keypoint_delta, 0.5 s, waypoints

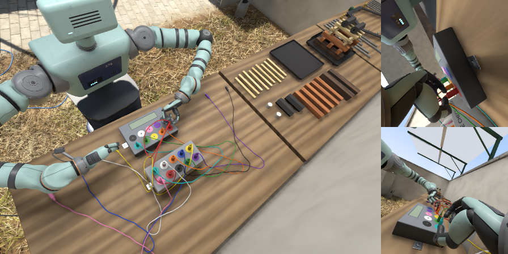R -204 670 247, 32 73 60, 81 -54 23, 11, tips 14 23 90, 14 56 92, 5 36 62. L 3 698 370, 9 41 -91, 99 1 10, 3, tips 10 -28 89, 15 -49 93, 6 -37 53. Base. Camera 1584, 12 88 46, 99 -14 0

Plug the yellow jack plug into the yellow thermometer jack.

R579523504370512467361538485t500500500i500500500m500500500 L522443493521461490512488494t504504501i499494499m500501508 B500500500
